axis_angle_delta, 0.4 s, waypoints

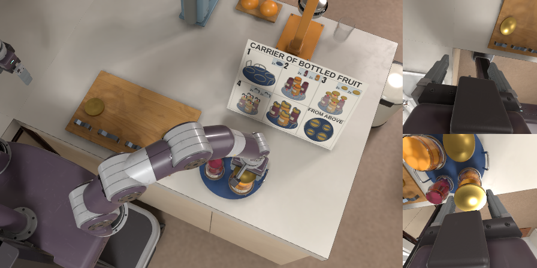R 375 -494 1080, -1 1 -100, -1 -100 -1, 74. L 333 303 1183, 0 0 -100, 0 -100 0, 94. Base. Camera -11 -515 2330, 33 15 -93, 41 -91 0

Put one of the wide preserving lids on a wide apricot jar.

right position: -0.1 0.1 -0.8; gripper: 6.4
left position: 0.0 0.0 0.0
base: 0.0 0.0 0.0
